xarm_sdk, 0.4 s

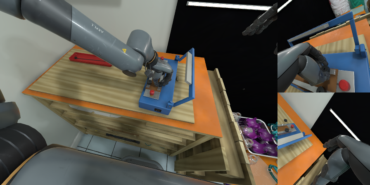R 523 -303 320, 0 0 -100, 97 26 0, 96, tips 17 -13 122, 29 106 123, 6 107 125, -18 107 121. L 471 -21 113, 0 0 -100, -51 86 0, 15, tips 17 -31 123, 25 -63 125, 6 -62 124, -13 -42 57. Base. Camera 123 14 481, 59 12 -80, 19 -98 0
right.set_servo_cartesian([522.7, -303.4, 320.0, -179.8, 0.1, 105.0])
right.set_gripper_position(850)
right.move_thumb(16.9, -12.8, 121.9)
right.move_index(29.1, 106.0, 123.5)
right.move_middle(5.6, 107.0, 124.6)
right.move_ring(-18.0, 106.9, 121.1)
left.set_servo_cartesian([470.6, -21.4, 112.8, 179.8, -0.1, -149.5])
left.set_gripper_position(133)
left.move_thumb(16.7, -30.6, 123.0)
left.move_index(24.9, -62.5, 124.9)
left.move_middle(5.6, -61.7, 124.1)
left.move_ring(-13.5, -42.0, 56.7)
base.move(0.0, 0.0, 0.0)

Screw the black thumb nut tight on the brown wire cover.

right.set_servo_cartesian([522.3, -303.1, 320.2, -179.8, 0.2, 105.0])
right.move_thumb(16.8, -12.7, 121.9)
right.move_index(29.1, 105.9, 123.5)
right.move_ring(-18.0, 106.8, 121.1)
left.set_servo_cartesian([471.6, -20.9, 112.7, 179.9, 0.3, -172.8])
left.set_gripper_position(3)
left.move_thumb(17.5, -43.9, 119.1)
left.move_index(23.8, -53.9, 121.7)
left.move_middle(5.6, -56.2, 122.0)
left.move_ring(-13.5, -43.0, 56.7)
